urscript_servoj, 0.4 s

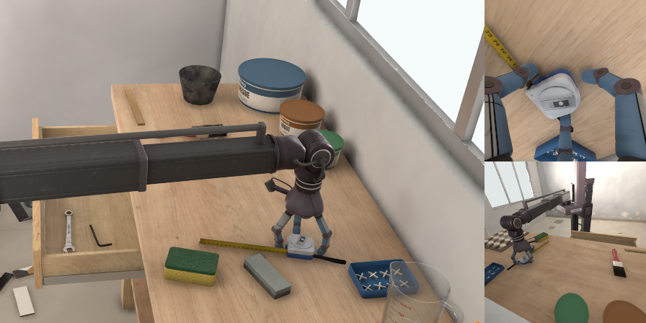R joints -50 254 254 0 -90 -11, 661 726 900, 0 0 -100, 48 88 0, 78, tips 0 -49 147, 28 16 147, -52 30 146. Torso joints 666. Camera 1149 -548 1935, -39 75 -53, 85 52 11
servoj([-0.8707, 0.254, 0.254, 0.0016, -1.5701, -0.1948])
rq_move(115)
set_thumb([0.000, -0.049, 0.147])
set_index([0.028, 0.016, 0.147])
set_middle([-0.052, 0.030, 0.146])
set_torso([0.666])

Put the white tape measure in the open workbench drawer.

servoj([-0.8689, 0.253, 0.253, 0.0015, -1.5703, -0.2492])
set_index([0.028, 0.016, 0.146])
set_middle([-0.052, 0.030, 0.147])
